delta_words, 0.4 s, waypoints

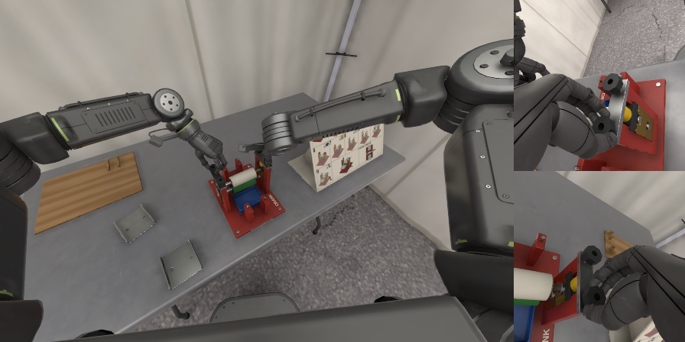R 34 403 381, 0 100 -1, 1 1 100, 18, tips 12 24 104, 20 54 105, 5 55 104, -8 34 48, -18 33 44. L -133 403 350, -2 100 0, -95 -1 32, 18, tips 14 -24 104, 20 -54 105, 5 -55 104, -8 -34 48, -18 -33 44. Base. Camera 1333, 0 77 64, 100 0 0

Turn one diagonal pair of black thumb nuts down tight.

R cw 17 tipright 1 open 4t499498499i501503500m500503500r500500501l500500501 L right 2 cw 18 tipright 1 open 3t501501500i500497500m500497500r500500500l500500501 B500500500
